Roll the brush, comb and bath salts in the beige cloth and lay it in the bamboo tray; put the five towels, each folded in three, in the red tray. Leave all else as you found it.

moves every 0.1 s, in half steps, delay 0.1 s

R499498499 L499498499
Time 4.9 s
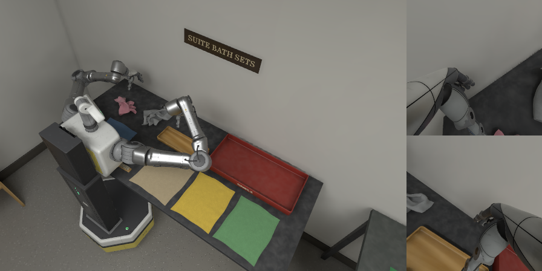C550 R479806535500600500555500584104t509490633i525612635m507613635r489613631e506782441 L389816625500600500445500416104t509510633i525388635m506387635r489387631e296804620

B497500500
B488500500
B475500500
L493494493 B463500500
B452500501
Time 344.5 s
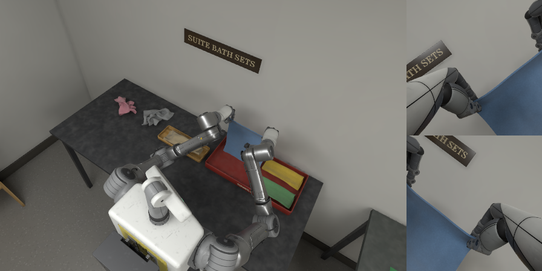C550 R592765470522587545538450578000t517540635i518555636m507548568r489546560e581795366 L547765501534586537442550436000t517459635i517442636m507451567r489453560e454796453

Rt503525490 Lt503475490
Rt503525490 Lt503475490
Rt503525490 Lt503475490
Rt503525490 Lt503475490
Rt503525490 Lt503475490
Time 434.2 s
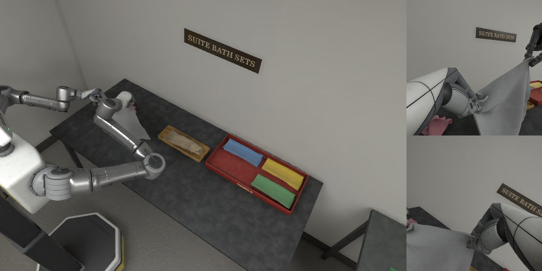C550 R405758516508591540539460583000t517539636i518556636m507548568r489547560e448766424 L366785539570568477445530422000t517459635i518444636m507452568r489454560e229770525

R486484509t503527489 L511536486474498484500t503476490
R486486509501500496500t503527490 L512536484474498484500t503476490
R485488507501500496500t503527490 L512534484473498485500t503475490
R483492506500502497500t503527490 L515530484473500485500t503475490
R483492506500502497500t503527489 L517530483476500485500t503475490
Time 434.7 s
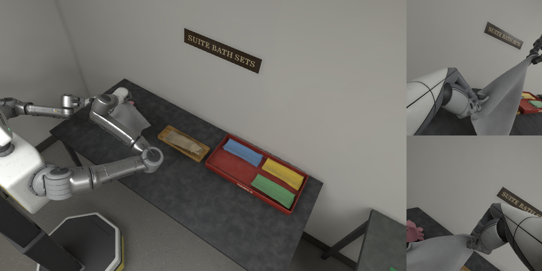C550 R401755519511591540539459583000t517539636i518556636m507548568r489547560e445763430 L370794535578550463449518416000t517459635i518444636m507452568r489454560e231786518

R485492507t503527489 L517528483476500485500t503475490
R486492506500500497500t503527489 L515526481477498486500t503475490
R487494505t503527490 L515522481480498486500t503476490
R489494503501502499500t503527490 L515518484483500489500t503476490
R492496503501502499500t503527490 L514514486484500490500t503475490
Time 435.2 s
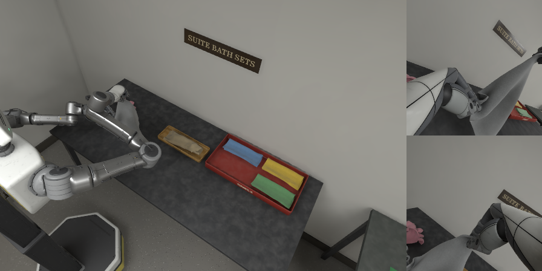C550 R397753521514591539539459582000t517539635i518556636m507548568r489547560e443761434 L374800531584531455451506413000t517459635i518444636m507452568r489454560e235799511

R493498502t503527490 L510512487487500493500t503475490
R494498500t503527490 L508508488491500495500t503475490
R496496499t503527489 L507504490493500496500t503475490
Rt503527489 L505504491494500497500t503475490
R499498499t503527489 Lt503475490
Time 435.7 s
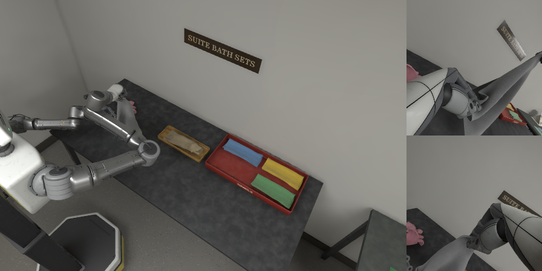C550 R396753522514591540539458582000t517539636i518556636m507548568r489547560e442761436 L376802528585522452451501413000t517459635i518444636m507452568r489454560e237804508

Rt503527490 Lt503475490
Rt503527490 Lt503475490
Rt503527490 Lt503475490
Rt503527489 Lt503475490
Rt503527489 Lt503475490
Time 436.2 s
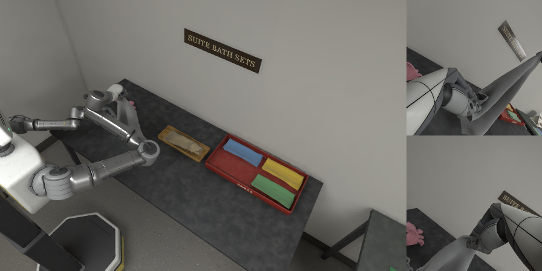C550 R396753523514591540539458582000t517539636i518556636m507548568r489547560e441761436 L377803528585521452451500413000t517459635i518444636m507452568r489454560e237804507

Rt503527489 Lt503476490
Rt503527490 Lt502481493i503517493m500500501r500500501
Rt503527490 Lt499500498i500497499m500501506r500502505
Rt503527490 Lt496520499i498473501r500503508
Rt503527489 Lt496525499i499473500m500502509r500501506
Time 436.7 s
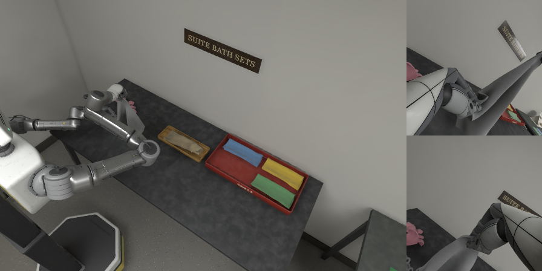C550 R396753523514591540539458582000t517539635i518556636m507548568r489547560e441761436 L377803528585521452451500413000t517459635i518443636m507452570r489454562e237804507

Rt503527489 Lt496524500i499473499m500500506r500501506
Rt503527489 Lt498511500i500489499m500500506r500500504
Rt503527490
Rt503527490
Rt503527490 Li500501500
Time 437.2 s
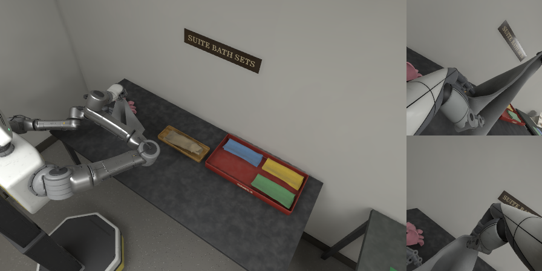C550 R396753523514591540539458582000t517539635i518556636m507548568r489547560e441761436 L377803528585521452451500413036t513485634i516413635m507453580r489456571e237804507

Rt503527489
Rt503527489
Rt503527489
Rt503527490
Rt503527490 L499498499
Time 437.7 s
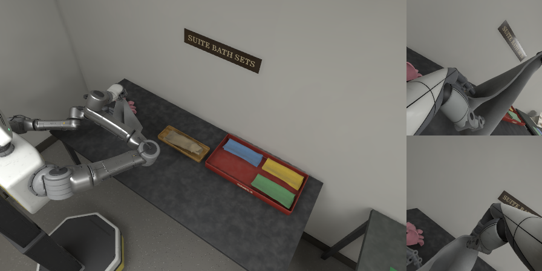C550 R396753523514591540539458582000t517539635i518556636m507548568r489547560e441761436 L377803528585521452451500413035t513485634i517414635m507453581r489456571e237804507

Rt503527490 L497498500
Rt503527489 L494498500
Rt503527489 L493498502
Rt503527489 L490500502
Rt503527490 L487500505
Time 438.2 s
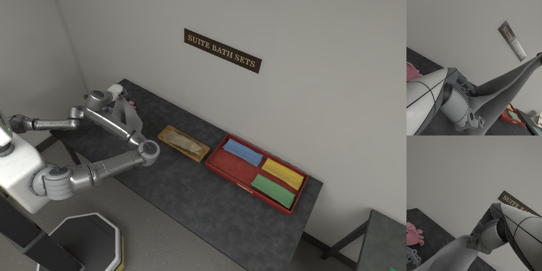C550 R396753523514591540539458582000t517539635i518556636m507548568r489547560e441761436 L376803529585521452451500413035t513485634i517414635m507453581r489456571e236803507

Rt503527490 L485500505
Rt503527490 L482500507
Rt503527489 L482500507
Rt503527489 L480500509
Rt503527489 L479500508
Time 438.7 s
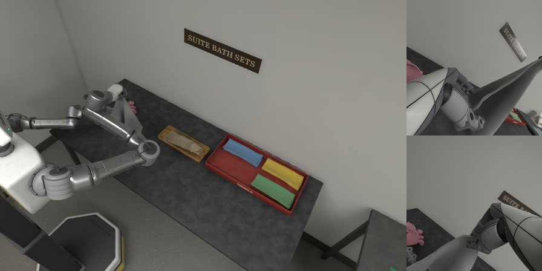C550 R396753523514591540539458582000t517539636i518556636m507548568r489547560e441761436 L372803531585521452451500413035t513485634i517414635m507453581r489456571e232801508

Rt503527490 L479500508
Rt503527490 L482500507
Rt503527490 L483500506
Rt503527489 L487500505
Rt503527489 L489500503
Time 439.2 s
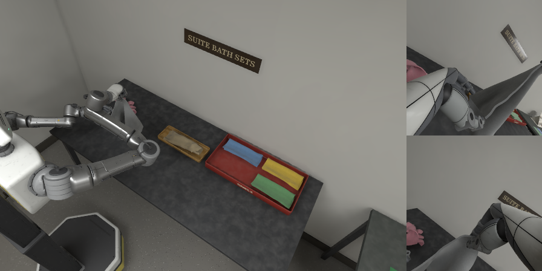C550 R396753523514591540539458582000t517539636i518556636m507548568r489547560e441761436 L367804533585521452451500413035t513485634i517414635m507453581r489456571e228798508

Rt503527489 L493498502
Rt503527490 L496498499
Rt503527490 L499498499
Rt503527490
Rt503527489
